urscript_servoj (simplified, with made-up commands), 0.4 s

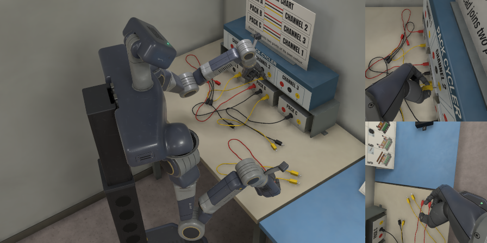R joints 64 12 -45 129 32 -105 107, 423 -210 1028, 52 73 -43, 18 -59 -78, 13, tips 16 27 124, 15 67 125, 7 43 74, -10 40 66, -22 39 59. L joints 35 53 -40 79 15 -103 136, 618 339 1027, 66 -22 -72, 34 -77 54, 2, tips 11 -33 124, 16 -56 126, 6 -45 63, -10 -43 56, -22 -41 51. Torso joints 644. Base. Camera -100 -1095 2266, 16 71 -69, 96 -28 -6
right: servoj([1.1099, 0.2150, -0.7865, 2.2483, 0.5578, -1.8377, 1.8596])
right: rq_move(220)
right: set_thumb([0.016, 0.027, 0.124])
right: set_index([0.015, 0.067, 0.125])
right: set_middle([0.007, 0.043, 0.074])
right: set_ring([-0.010, 0.040, 0.066])
right: set_little([-0.022, 0.039, 0.059])
left: servoj([0.6045, 0.9238, -0.6973, 1.3863, 0.2646, -1.7902, 2.3701])
left: rq_move(249)
left: set_thumb([0.011, -0.033, 0.124])
left: set_index([0.016, -0.056, 0.126])
left: set_middle([0.006, -0.045, 0.063])
left: set_ring([-0.010, -0.043, 0.056])
left: set_little([-0.022, -0.041, 0.051])
set_torso([0.644])
set_base([0.000, 0.000, 0.0000])

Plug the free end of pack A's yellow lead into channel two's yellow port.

right: set_thumb([0.016, 0.028, 0.124])
right: set_index([0.015, 0.068, 0.125])
right: set_middle([0.007, 0.044, 0.074])
left: servoj([0.6062, 0.9182, -0.6973, 1.3994, 0.2628, -1.7986, 2.3714])
left: rq_move(255)
left: set_thumb([0.014, -0.047, 0.120])
left: set_index([0.018, -0.044, 0.122])
left: set_little([-0.021, -0.041, 0.051])
